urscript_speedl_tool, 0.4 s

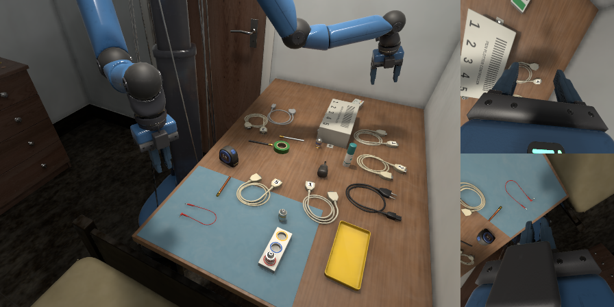R -171 474 531, 4 100 -3, -83 1 -55, 16. L 602 466 1025, 27 95 14, 95 -23 -22, 68. Base. Camera 692, 0 64 77, 100 0 0

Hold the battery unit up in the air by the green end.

speedl(in_tool([0.053, -0.072, -0.036, 0.00, -0.08, -0.88]), a=5) # right
rq_move(212) # right
speedl(in_tool([0.231, -0.025, 0.000, 0.11, 0.13, 0.71]), a=5) # left
rq_move(71) # left
set_base([0.000, 0.000, 0.000])
